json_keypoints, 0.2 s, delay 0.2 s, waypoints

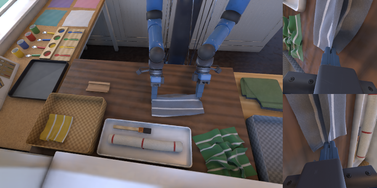R 536 -175 864, 64 1 -77, 76 14 63, 2. L 501 64 864, 64 2 -77, -76 -14 -64, 2. Base. Camera 895 -154 1540, -47 -12 -87, -13 99 -6
{"right": {"points": [459.0, -175.3, 956.1, 527.3, -176.2, 856.7, 544.4, -173.1, 871.0]}, "left": {"points": [424.1, 62.1, 956.0, 492.8, 62.8, 857.1, 509.4, 65.8, 871.0]}, "base": [0.0, 0.0, 0.000]}

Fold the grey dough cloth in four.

{"right": {"points": [445.1, -174.3, 943.8, 514.7, -175.1, 845.5, 529.8, -171.8, 858.2]}, "left": {"points": [404.0, 63.9, 943.3, 473.6, 63.8, 845.0, 489.1, 67.2, 858.1]}, "base": [0.0, 0.1, 0.000]}
